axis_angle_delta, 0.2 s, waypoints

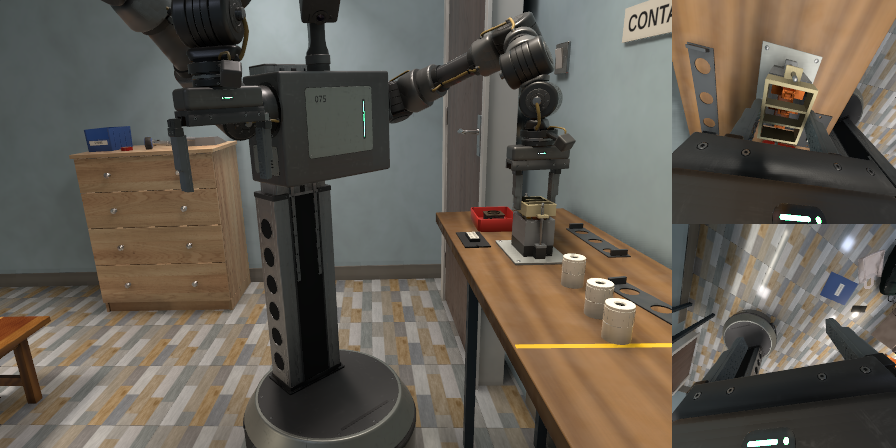R 447 -472 1064, 0 0 -100, 0 -100 0, 110. L 577 146 931, 0 0 -100, -68 -73 0, 57. Base. Camera 1037 -747 1160, -76 60 -27, 63 78 -5

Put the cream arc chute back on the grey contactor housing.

right position: 0.0 0.0 0.0
left position: 0.0 0.0 -0.8; gripper: 4.7
base: 0.0 0.0 0.0
